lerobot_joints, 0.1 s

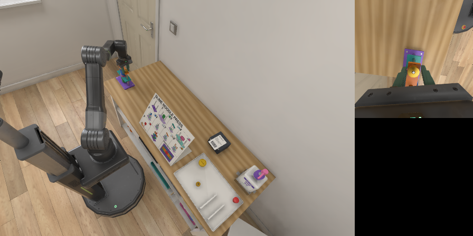R joints -54 55 52 0 73 -48, 498 495 948, 0 0 -100, -98 -22 0, 37. Torso joints 462. Base. Camera 73 -548 1928, 42 38 -83, 78 -61 11
{"j1.pos": -54.2, "j2.pos": 55.4, "j3.pos": 51.8, "j4.pos": -0.1, "j5.pos": 72.6, "j6.pos": -48.4, "grip.pos": 34, "t1.pos": 461.9, "forward.pos": 0.0, "left.pos": 0.0, "turn_left.pos": 0.0}

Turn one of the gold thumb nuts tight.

{"j1.pos": -54.1, "j2.pos": 55.4, "j3.pos": 51.9, "j4.pos": -0.1, "j5.pos": 72.6, "j6.pos": -76.5, "grip.pos": 34, "t1.pos": 462.0, "forward.pos": 0.2, "left.pos": 0.2, "turn_left.pos": 0.0}
